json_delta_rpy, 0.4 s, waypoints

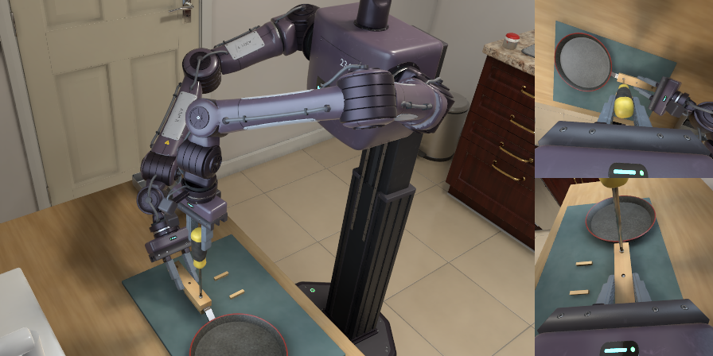R 564 91 55, -8 73 -68, 99 10 0, 30. L 561 152 239, 0 0 -100, 31 -95 0, 29. Base. Camera 925 927 1042, -45 -67 -60, -86 51 7

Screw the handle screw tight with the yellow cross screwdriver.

{"right": {"position": {"x": 0.3, "y": 0.0, "z": 0.1}, "rotation": {"roll": 0.1, "pitch": -0.3, "yaw": -0.1}, "grip": 0.00}, "left": {"position": {"x": -1.1, "y": -1.1, "z": -2.8}, "rotation": {"roll": -0.1, "pitch": -0.1, "yaw": -54.1}, "grip": 0.00}, "base": {"forward": -0.1, "left": 0.0, "turn_left": 0.0}}
